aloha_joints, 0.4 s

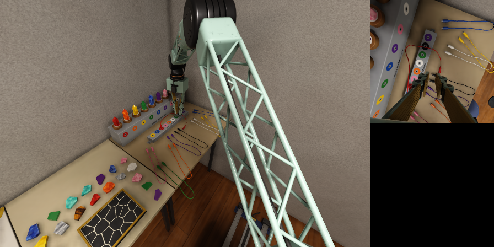R joints -14 53 72 0 57 40, 952 224 154, -3 0 -100, -45 -89 2, 22. Torso joints 155. Base. Head -2 40. Camera 66 207 774, 77 -3 -64, -4 -100 0
[-0.236, 0.922, 1.248, 0.008, 1.003, 0.700, 0.12, 0.155, 0.000, 0.000, 0.000, -0.036, 0.697]

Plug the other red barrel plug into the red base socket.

[-0.173, 0.978, 1.140, 0.071, 1.115, 0.583, 0.12, 0.155, 0.000, 0.000, 0.000, -0.035, 0.697]
